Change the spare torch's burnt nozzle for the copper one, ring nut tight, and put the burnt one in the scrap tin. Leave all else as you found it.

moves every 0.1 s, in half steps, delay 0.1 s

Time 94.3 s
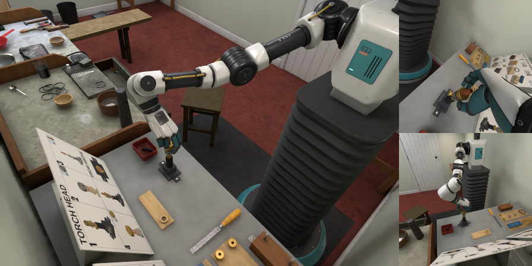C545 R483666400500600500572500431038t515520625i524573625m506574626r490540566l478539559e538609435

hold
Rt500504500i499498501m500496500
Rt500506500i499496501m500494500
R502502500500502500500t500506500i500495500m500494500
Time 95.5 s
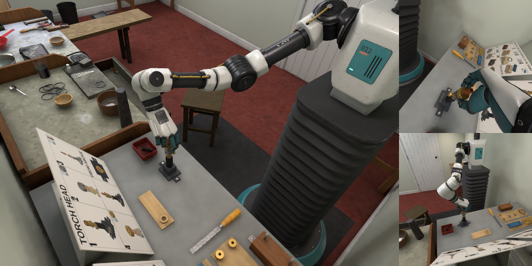C545 R483666400500600500555500416027t515527624i524569626m507569625r490540562l479539556e541621442

R502500500500570500500
R502500500500586500500r500501497l500500498
R504502499500600502500
R504502499500606502500
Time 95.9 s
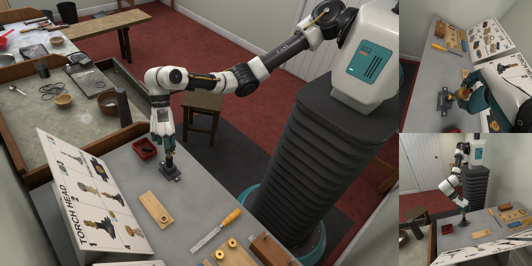C545 R483666400500600501510501401027t515526624i524568626m507568625r490540559l479539554e549634452

R504500499500608500500t502515496r500501498l500501499
R504502497500610500500
R504502497500610500500
R504500497500610500500r499501499l500501499
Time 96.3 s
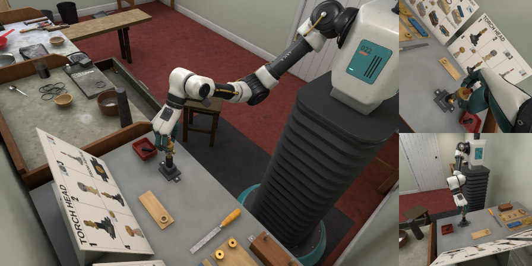C545 R483666400501600500438501422027t515526624i524568625m507568625r490541557l478540552e562646454

R502502498502610500500
R502502498502610500500
R502500498502610500500
R502502498502612500500
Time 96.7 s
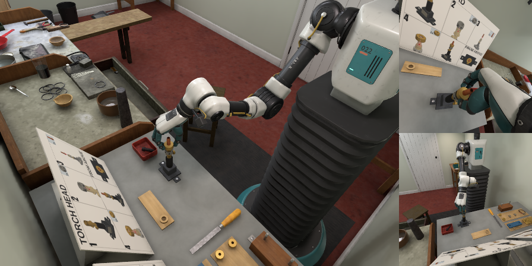C545 R483666400501600499401501489027t515526624i524568625m507568625r490542556l478541551e572649439

R501502496504610499500
R501500496504610499500
R501500496502608500500
R502500498502606500500
